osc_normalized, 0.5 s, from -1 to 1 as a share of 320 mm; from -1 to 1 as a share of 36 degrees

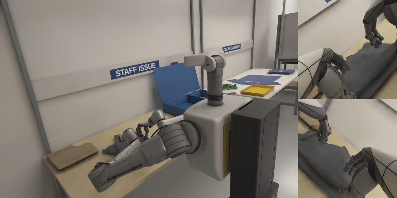R 710 -79 869, 24 6 -97, 94 25 24, 37, tips 14 24 134, 25 77 135, 6 78 135, -12 79 131. L 711 72 866, 36 -10 -93, -89 24 -37, 59, tips 12 -13 134, 25 -89 135, 7 -89 135, -12 -89 131. Base. Camera -353 700 1549, 74 -61 -29, -66 -74 -11

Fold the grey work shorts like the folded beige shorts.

[0.011, 0.000, -0.081, 0.000, 0.000, 0.000, 0.28, 0.000, 0.000, 0.000, 0.000, 0.000, 0.000, 0.000, 0.000, 0.000, 0.000, 0.000, 0.000, 0.013, 0.000, -0.077, 0.000, 0.000, 0.000, -0.15, 0.000, 0.000, 0.000, 0.000, 0.000, 0.000, 0.000, 0.000, 0.000, 0.000, 0.000, 0.000, 0.000, 0.000, 0.000]
